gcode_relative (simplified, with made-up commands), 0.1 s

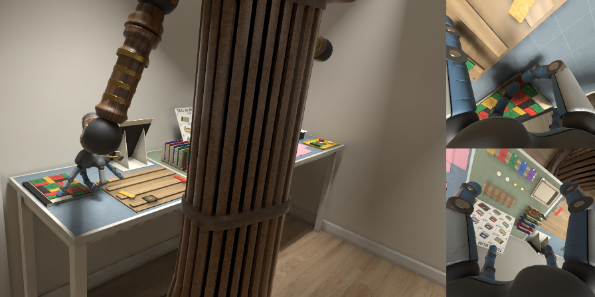R 535 -401 1246, 0 0 -100, 0 100 0, 195, tips 0 -110 179, 109 0 179, 0 109 179, -109 0 179. L 419 341 832, 0 0 -100, -94 -33 0, 14, tips 0 17 163, 143 0 161, 0 -17 163, -143 0 160. Base. Camera -936 681 1470, 77 -56 -29, -56 -82 11

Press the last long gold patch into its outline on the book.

T1 G91 G1 X-0.5 Y-0.2 Z0.1
T2 G91 G1 X-5.0 Y-8.1 Z2.4 A0.0 B0.0 C7.4 S29.1
